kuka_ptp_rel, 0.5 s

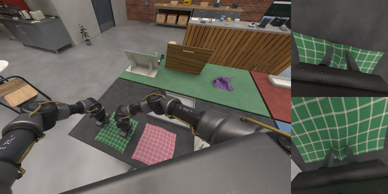R joints 62 -12 -114 62 -62 -16 113, 414 50 14, 0 0 -100, 80 -60 0, 36. L joints 70 17 -119 65 -51 -5 15, 532 210 13, 0 0 -100, 80 -60 0, 41. Torso joints 905. Base. Head -14 50. Camera 123 -19 796, 62 -16 -77, -25 -97 0

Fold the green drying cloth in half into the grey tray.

R: PTP_REL {A1 0.26, A2 0.14, A3 0.27, A4 0.77, A5 -0.51, A6 -0.25, A7 0.54}
R: GRIP(13.5)
L: PTP_REL {A1 0.44, A2 0.46, A3 0.21, A4 1.31, A5 -0.42, A6 -0.64, A7 0.59}
L: GRIP(19.1)
